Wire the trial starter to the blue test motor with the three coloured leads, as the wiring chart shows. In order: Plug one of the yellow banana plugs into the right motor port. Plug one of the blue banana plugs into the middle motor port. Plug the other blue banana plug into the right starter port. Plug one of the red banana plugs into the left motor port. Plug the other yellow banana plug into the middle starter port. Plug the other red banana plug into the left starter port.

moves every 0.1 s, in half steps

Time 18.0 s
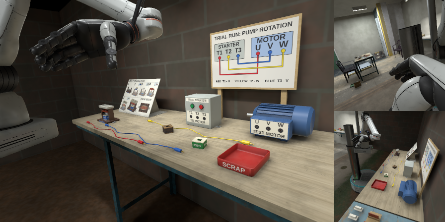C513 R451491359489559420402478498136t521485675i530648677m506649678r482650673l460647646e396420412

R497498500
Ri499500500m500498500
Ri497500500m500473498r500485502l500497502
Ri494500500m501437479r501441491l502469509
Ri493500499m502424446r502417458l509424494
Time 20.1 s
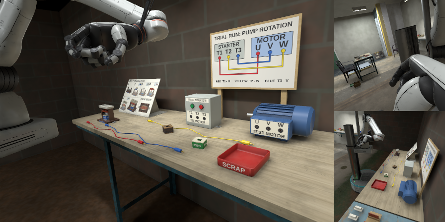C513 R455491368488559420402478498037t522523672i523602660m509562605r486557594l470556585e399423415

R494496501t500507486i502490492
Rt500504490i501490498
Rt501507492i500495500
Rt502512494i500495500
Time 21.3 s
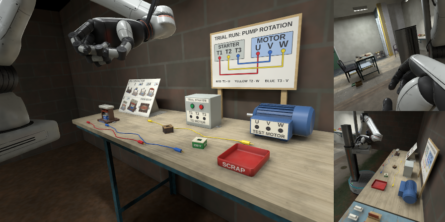C513 R463491358489559420402478498010t524543654i525588656m509562604r486557593l470556584e406422406

Rt500503499i500497499m500500501l500500499 B476455500
Rt500502500i500501500r500500501l501500500 B474450500
B471445500
Ri500501500 B469442501
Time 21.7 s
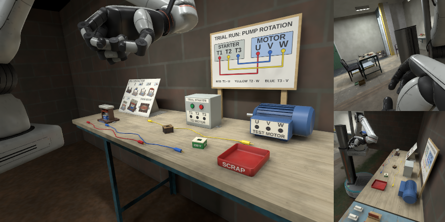C513 R478491337489559420402478498009t524545654i525588657m509562605r486557594l470555584e420422387

B468440501
B468440500
B469441500
B469443500
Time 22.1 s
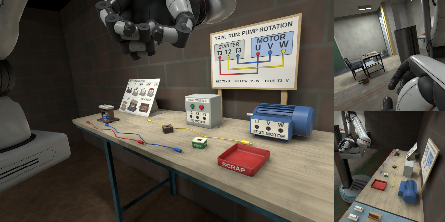C513 R496491314489559420402478498009t524545654i525588656m509562605r486557594l470555584e438422363

B470445500
B473450500
R496498502 B476455500
B480461500
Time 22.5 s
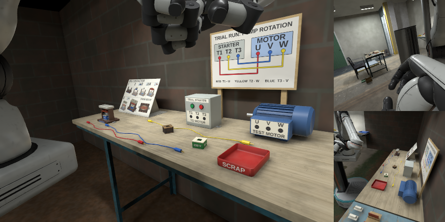C513 R511491294489560420402478498009t524545654i525588656m509562605r486557594l470555584e453422343

B483468500
B487476500
B492484500
B497493500
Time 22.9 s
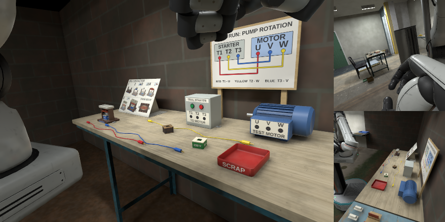C513 R517491286488560421402478498009t524545654i525588656m509562605r486557594l470555584e461422333

hold
hold
hold
hold
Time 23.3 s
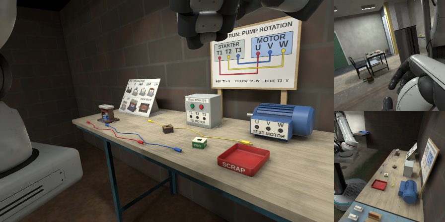C513 R517491286489559420402478498009t524545654i525588656m509562605r486557594l470555584e461422333

hold
R499500502502500501500
R499502504503498502500
R501504506506494505500
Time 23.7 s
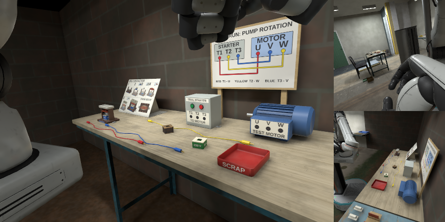C513 R517491286488560421403477497009t524545654i525588656m509562605r486557594l470555584e462423333

R502508507511492509500
R504512508514492511500
R506516512517488514500
R509518515519486515500
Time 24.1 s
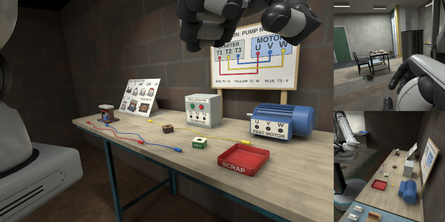C513 R519495288488567427405470487009t524545654i525589656m509562605r486557594l470555584e462423334

R509522520522484517500
R513526523527482521500
R513530526528478522500
R512534530533476523500
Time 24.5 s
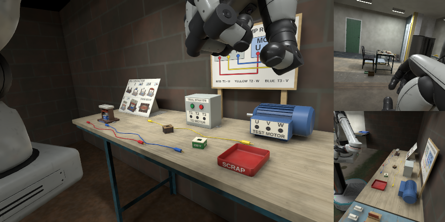C513 R522502295486580441416459465009t524545654i525589656m509562605r486557594l470555584e463424335

R511538534534474525500
R514540540537470527500
R515544545540468527500
R513546551543466526500
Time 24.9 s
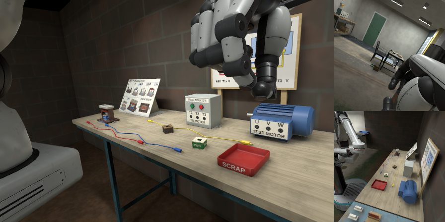C513 R525511303480589460433457439009t524545654i525589656m509562605r486557594l470555584e464425337

R514550557544462528500
R513552564546458529500
R512554571549456529500
R512554578551454526500
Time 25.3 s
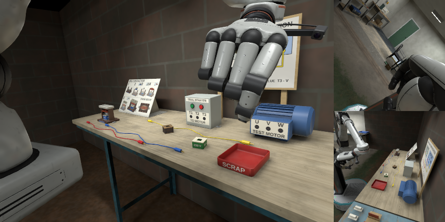C513 R528525321465593487469475408009t524545654i525589656m509562605r486557594l470555584e465426341

R511552583553452524500
R509552592553450524500
R507552597552448521500
R507550603553444517500
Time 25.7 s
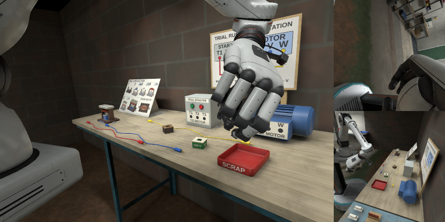C513 R529536339451587504504506400009t524545654i525589656m509562605r486557594l470555584e467428344

R506546607556442514500
R506544612555442511500
R506540615555442505500
R505536619553442501500
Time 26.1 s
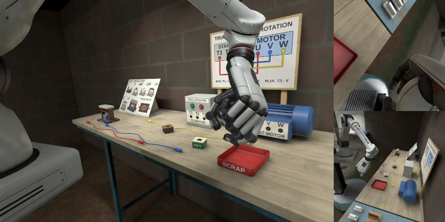C513 R531547367437577511547550427009t524545654i525589656m509562605r486557594l470555584e467430349

R506530620552442496500
R510526623552444493500
R511520621550446486500
R514518624548446482500
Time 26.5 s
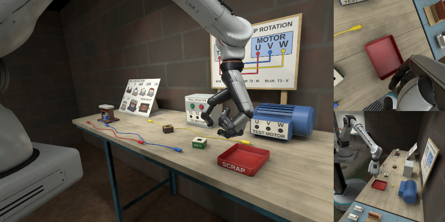C513 R533553391435575509570565469009t524545654i525589656m509562605r486557594l470555584e468431353

R515510619544448476500
R519506617542452472500
R520502613541456468500
R525500607536460465500
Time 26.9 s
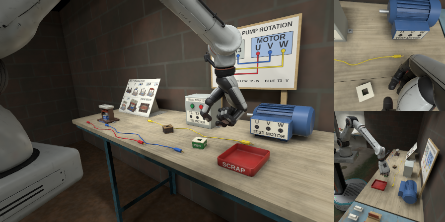C513 R540556420448585508584549524009t524545654i525589656m509562605r486557594l470555584e467433358

R529496602531464461500
R532492595528468458500
R533488587523470455500
R536486577519476454500
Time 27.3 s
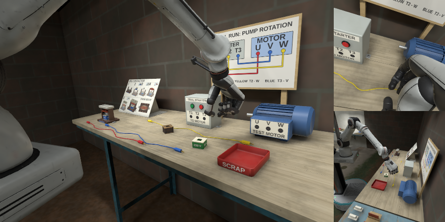C513 R549555440473596512584517552009t524545654i525589656m509562605r486557594l470555584e466435363

R538486568513480454500
R539486557509484456500
R540484550505488455500
R540484537499492456500
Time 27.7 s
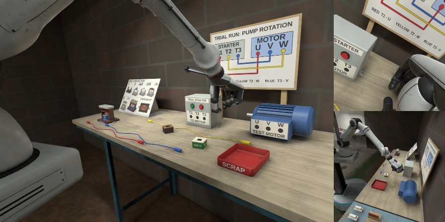C513 R560553452503599514577489563009t524545654i525589656m509562605r486557594l470555584e465436367

R539484528495494458500
R536484519491496460500
R533486513487498462500
R529486505482502465500
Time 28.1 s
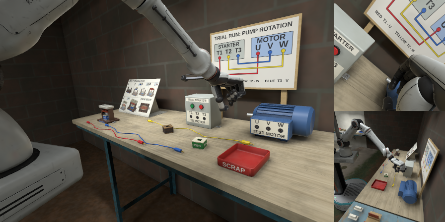C513 R569550455531595505570474567009t524545654i525589656m509562605r486557594l470555584e464438371

R525490494479504468500
R520492485477504471500
R515496481476506476500
R510496477475506477500
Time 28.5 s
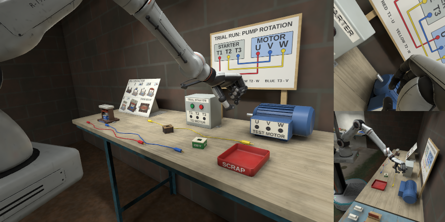C513 R575549451548587488567473569009t524545654i525589656m509562605r486557594l470555584e463439375

R506498474474506482500
R502496471474508484500
R501498470474508487500
R495500471475506490500
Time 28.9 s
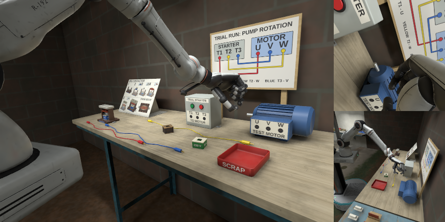C513 R576549444556577470568479571009t524545654i525589656m509562605r486557594l470555584e461441377

R492500471473506492500
R491500473475506493500
R490500474478506495500
R490500477481504498500
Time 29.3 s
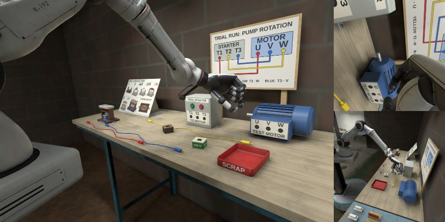C513 R574549438557570456569487571009t524545654i525589656m509562605r486557594l470555584e460442380

R491500480483504499500
R491500483486504499500
R491498485487504497500
R493498487490504500500
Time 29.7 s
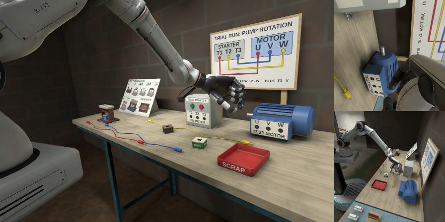C513 R572549434556563447571495570009t524545654i525589656m509562605r486557594l470555584e459442381

R495498491493502499500
R497498495
R497498498497500500500
hold
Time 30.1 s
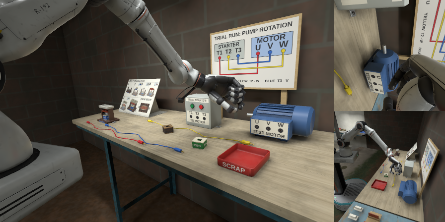C513 R572549433556562445572497570009t524545654i525589656m509562605r486557594l470555584e459442381

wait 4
R500498497
hold
hold
hold
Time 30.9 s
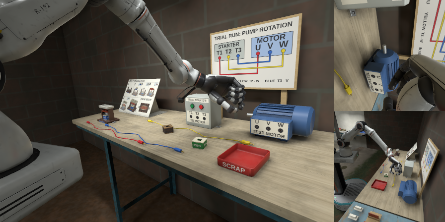C513 R572549432556562444572498570009t524545654i525589656m509562605r486557594l470555584e459442381

R504512495
R507528491
R513546487
R516558487
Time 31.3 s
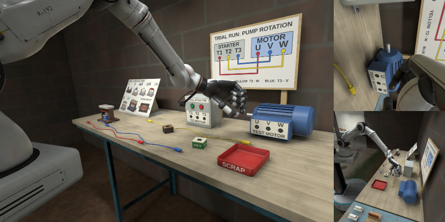C513 R573553431556562444572498570009t524545654i525589656m509562605r486557594l470555584e462446382

R516574487
R513582487501498498500
R509584492
R505582494
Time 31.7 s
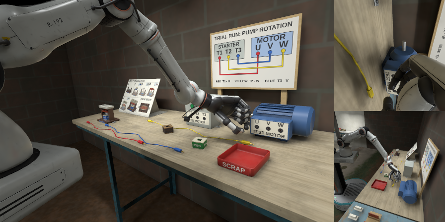C513 R577572429556562444572498570009t524545654i525589656m509562605r486557594l470555584e468457386

R502566497
R500542497
R498520499
R498514499
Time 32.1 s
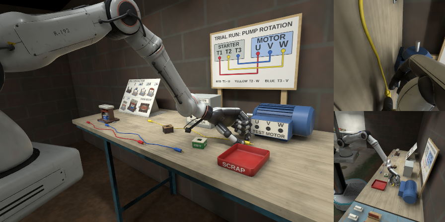C513 R577583428556561444572498570008t524546654i525589656m509562605r486557594l470555584e470464388

R498508499t501499501
hold
hold
Rt501504501i500496501
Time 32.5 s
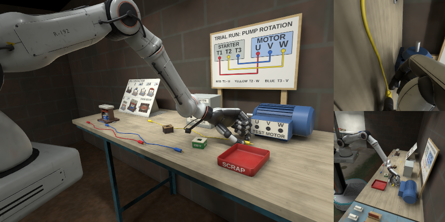C513 R577583429557561445571497570009t523545654i525588656m509562605r486557594l470555584e470465388

hold
Ri501495500
R498508496t502503500i501494500
Rt502503500
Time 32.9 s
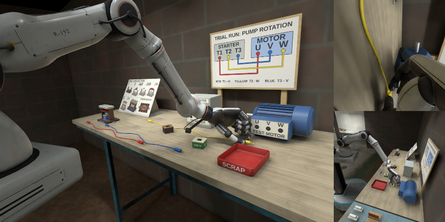C513 R578583429557561445571497570003t523549655i525585657m509561605r486557594l470555584e470465388

Ri501494500
Rt501503500i501494499
Rt501504500i501494499
Rt501501499i501496498r500500499
R495510493t502506496i502492495m500500496r500501496l500501497
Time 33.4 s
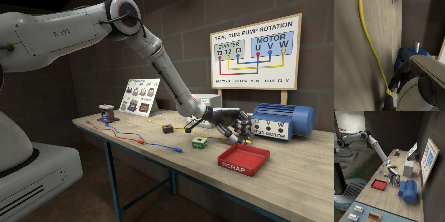C513 R578583429557561445571496570000t524551655i526583657m509561605r486557593l470555584e470465388

Rt502510494i502487493m500499495r500500496l500500496
Rt502511494i502487493m500500495r500500496l501500496
Rm500500495r500500496l501501496
Rt502510496m500500495r500500496
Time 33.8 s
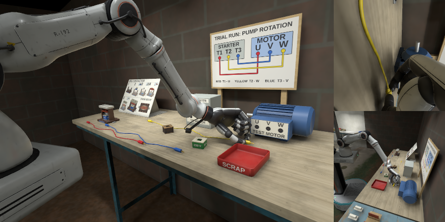C513 R578583429557561445571496570000t524552653i526582656m509561598r486557588l470557579e470465388

Rm500500496r500501496l500501497
Rm500500496r499501496l500501497
Rm500500496r499501496l500501497
Rm500500496r499501496l500501497
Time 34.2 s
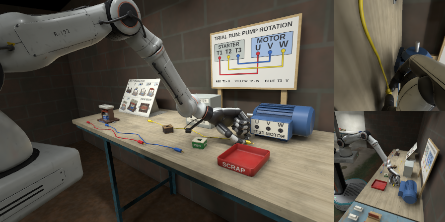C513 R578583429557561445571497570000t524552653i526582656m509561593r486558583l469558575e470465388

hold
Rm500502498r500502498l500501498
hold
R495504493
R495494493m500501499r499502499
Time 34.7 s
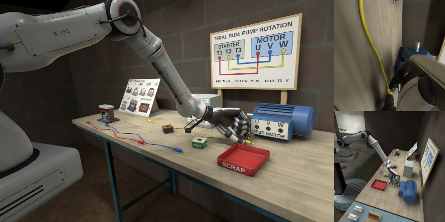C513 R578583429556562445571497570000t524552653i526582656m509563590r486560580l469559573e470465388

R498484493499496502500
R501474493497486500500t501509496i502489495
R503470490494478498500t501507497i502490496r500501499
R504470485493470499500t501509496i502489495
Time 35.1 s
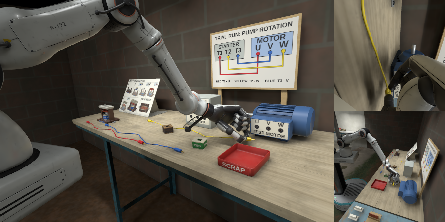C513 R578578427563559450562499578000t524552654i526581657m509564589r485561579l469559572e470459385

R507470482492466501500t501510495i502488494
R507472478492464501500t501511495
R506478479492464501500
R509480479492464501500
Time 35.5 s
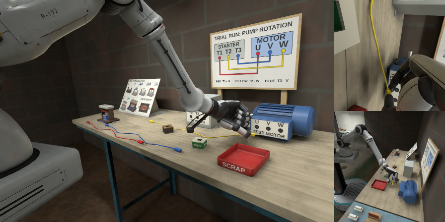C513 R580573425574557463542505591000t524552654i526581657m509564589r486561579l469559572e471450376

R510482477492464501500
R510484477493464502500
R510488477493466502500
R512488479493468502500
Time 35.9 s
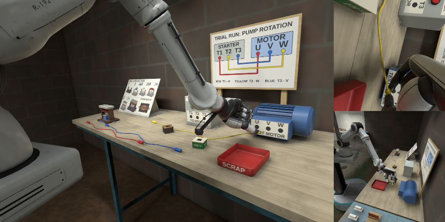C513 R583569421582555482514512598000t524552654i526581657m509564589r486561579l469559572e474445367

R511490480493468502500
R511488480494468501500
R512490479494468501500
R513492480493468502500
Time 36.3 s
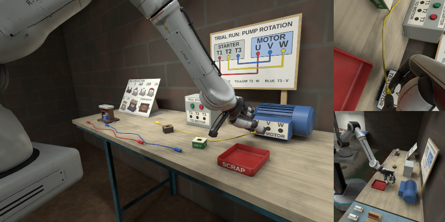C513 R586568418584554497493517598000t524552654i526581657m509564589r486561579l469559572e476444359

R515494481493468502500
R515494481493468502500
R516496480492466501500
R521496481492464501500
